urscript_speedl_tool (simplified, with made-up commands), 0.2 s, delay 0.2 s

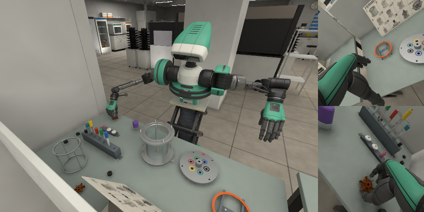R -375 680 987, -1 100 -1, -19 -1 -98, 29, tips 15 16 125, 15 77 126, 6 44 74, -10 40 66, -21 39 60. L 475 440 519, 0 100 0, 46 0 89, 96, tips 15 12 123, 21 -106 124, 4 -106 125, -13 -107 122, -28 -104 102. Base. Camera 703, 0 51 86, 100 1 0

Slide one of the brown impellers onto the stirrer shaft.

right: speedl(in_tool([0.000, 0.000, 0.000, 0.00, 0.00, 0.00]), a=5)
right: rq_move(194)
right: set_thumb([0.000, 0.029, 0.004])
right: set_index([0.001, -0.027, -0.001])
right: set_middle([0.000, 0.000, 0.000])
right: set_ring([0.000, 0.000, 0.000])
right: set_little([0.000, 0.000, 0.000])
left: speedl(in_tool([0.000, 0.000, 0.000, 0.00, 0.00, 0.00]), a=5)
left: rq_move(0)
left: set_thumb([0.000, 0.000, 0.000])
left: set_index([0.000, 0.000, 0.000])
left: set_middle([0.000, 0.000, 0.000])
left: set_ring([0.000, 0.000, 0.000])
left: set_little([0.000, 0.000, 0.000])
set_base([0.000, 0.000, 0.00])
